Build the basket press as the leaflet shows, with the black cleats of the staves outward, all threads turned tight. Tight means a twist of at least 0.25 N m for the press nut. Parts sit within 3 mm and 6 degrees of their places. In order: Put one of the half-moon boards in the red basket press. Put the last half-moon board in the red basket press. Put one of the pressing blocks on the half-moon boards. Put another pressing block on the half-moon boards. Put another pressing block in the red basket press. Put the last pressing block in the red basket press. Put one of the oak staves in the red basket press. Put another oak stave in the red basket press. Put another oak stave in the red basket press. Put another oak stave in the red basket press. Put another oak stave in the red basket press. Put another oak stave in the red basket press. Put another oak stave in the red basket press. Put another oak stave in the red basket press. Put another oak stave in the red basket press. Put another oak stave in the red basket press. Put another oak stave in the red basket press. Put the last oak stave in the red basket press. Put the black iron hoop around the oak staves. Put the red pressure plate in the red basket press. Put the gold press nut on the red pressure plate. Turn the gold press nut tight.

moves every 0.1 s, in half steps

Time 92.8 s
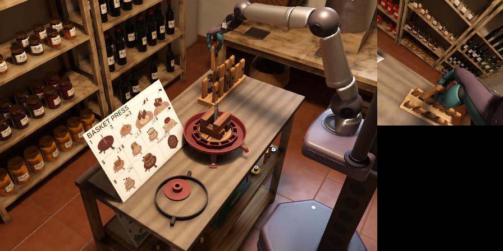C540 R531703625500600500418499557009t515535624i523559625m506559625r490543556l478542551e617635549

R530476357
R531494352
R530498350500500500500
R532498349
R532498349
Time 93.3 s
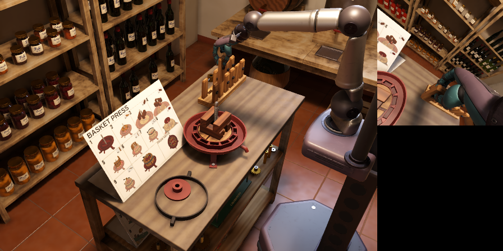C540 R537700594499600501418499557009t515535624i523559625m506559625r490543556l478542551e636628537

R532498349
R532498349
R533498351
R533502351
R530516355
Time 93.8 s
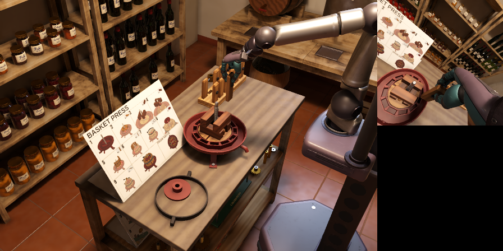C540 R544700558499600501418499557009t515535624i523559625m506559625r490543556l478542551e653626538

R529538363
R523572388500500500500
R519602419
R511614455
R506606480498500501500
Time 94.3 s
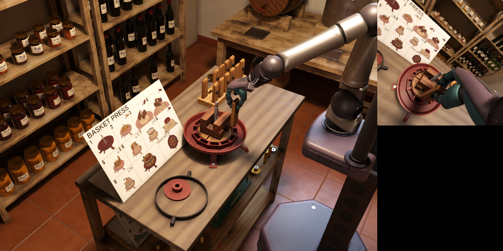C540 R548718539499600501418499557009t515535624i523559625m506559625r490543556l478542551e652626537

R504584495
R503560501
R504532502
hold
hold
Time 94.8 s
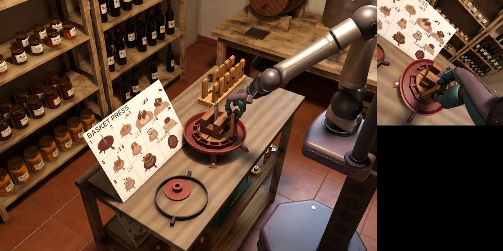C540 R548728539499600501418499557009t515535624i523559625m506559625r490543556l478542551e646627533

hold
R503500501
R503504501502500503500
R504512500503498505500
R504518500
R504522500
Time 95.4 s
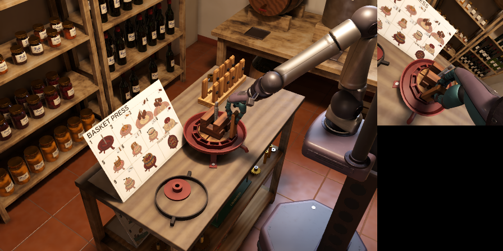C540 R548730538497600502417496556009t515535624i523559625m506559625r490543556l478542551e645627533

R503524501501500502500e484504479
R503526501e483504477
R503528501e482504479
R503526501
R501520502
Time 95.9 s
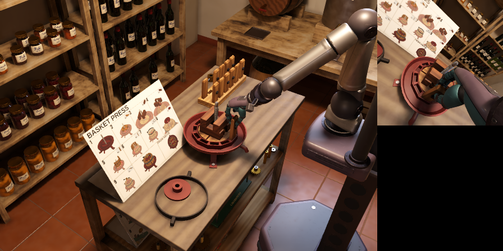C540 R548736538497600503417496556009t515535624i523559625m506559625r490543556l478542551e642628529

R501514502
hold
hold
hold
Rt501513496i499493498m500493497
Rt500504499i500498499m500498499
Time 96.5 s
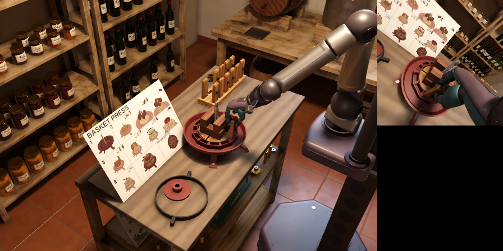C540 R548737538496600502417496556009t515535624i523559626m506559625r490543556l478542551e640628528

Rt500499500i500501500m500501500
Rt500497500i500503500m500503500
Rt500495500i500505500m500505500
Rt500495500i500505500m500505500r500498504l500499504
Ri500503500m500503500r500499504l500499503
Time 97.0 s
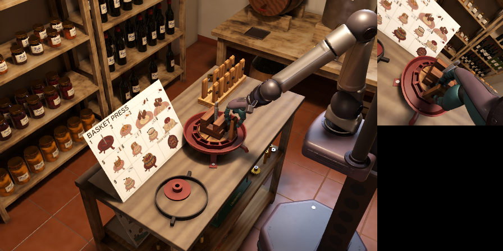C540 R548737538496600502417496556020t515529625i523565626m506565625r490542558l478541552e640628528

Rr500498507l501498506
R503496501r500500504l500500503
R503476501r500500504l500500503
R505452504t500496500i500504500m500504500r500500502l500500502
R513428527r500500502
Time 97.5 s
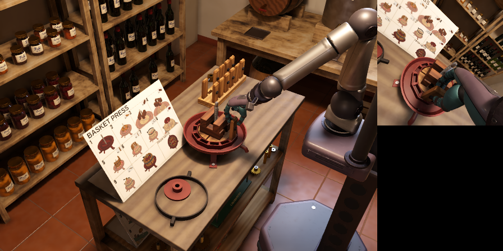C540 R548733539496600503418496556025t515527625i523567626m506567625r490541564l478540558e643627530

R523418559
R536434598499502498500r500500501l501500501
R546458627r500499501
R550482644
R547492651r500499501l500499501
